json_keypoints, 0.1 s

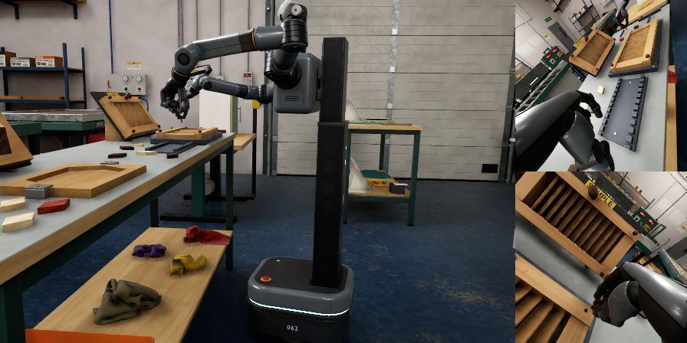R 692 -171 957, 0 -1 -100, 98 19 0, 4, tips 16 35 123, 25 60 125, 6 52 124, -14 42 56. L 400 478 995, 0 0 -100, -87 50 0, 26, tips 17 -17 108, 27 -75 109, 6 -43 74, -13 -41 66. Base. Camera -315 1898 1051, 27 -95 -17, -96 -28 2
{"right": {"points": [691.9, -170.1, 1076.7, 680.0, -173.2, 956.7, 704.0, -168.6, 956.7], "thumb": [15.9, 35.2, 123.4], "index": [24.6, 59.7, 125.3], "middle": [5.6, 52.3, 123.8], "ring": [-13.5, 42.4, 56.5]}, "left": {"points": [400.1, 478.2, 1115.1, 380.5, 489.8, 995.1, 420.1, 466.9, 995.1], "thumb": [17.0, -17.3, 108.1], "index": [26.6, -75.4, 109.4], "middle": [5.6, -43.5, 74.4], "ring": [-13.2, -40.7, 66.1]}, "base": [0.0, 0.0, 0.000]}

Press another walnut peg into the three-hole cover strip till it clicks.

{"right": {"points": [691.1, -170.8, 1068.5, 681.5, -173.3, 948.5, 701.2, -169.5, 948.5], "thumb": [17.1, 44.7, 120.4], "index": [23.6, 50.7, 122.3], "middle": [5.6, 50.2, 122.8], "ring": [-13.4, 42.2, 56.7]}, "left": {"points": [400.0, 477.8, 1115.5, 380.5, 489.4, 995.5, 420.0, 466.6, 995.5], "thumb": [17.4, -16.6, 108.1], "index": [26.9, -75.4, 109.3], "middle": [5.6, -43.4, 74.4], "ring": [-13.3, -40.8, 65.7]}}
